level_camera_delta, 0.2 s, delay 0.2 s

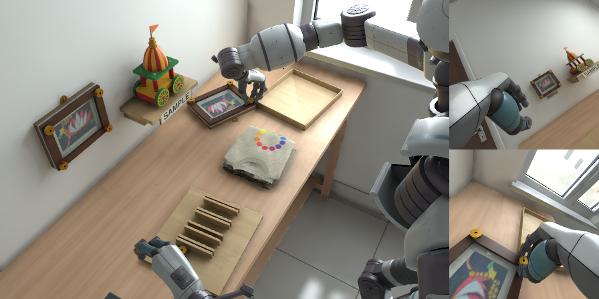R 90 1060 1350, -2 100 1, 82 1 57, 15, tips 21 40 153, 34 77 154, 9 75 153. L -172 865 517, -56 64 53, 47 77 -44, 24, tips 21 -35 153, 30 -80 155, 6 -80 155. Base. Camera 1112, -1 71 71, 100 1 0

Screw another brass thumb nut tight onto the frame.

R500499499499543498485t504517495i498491497m500493497 L500500500500500500499t500500500m500500500 B500500500
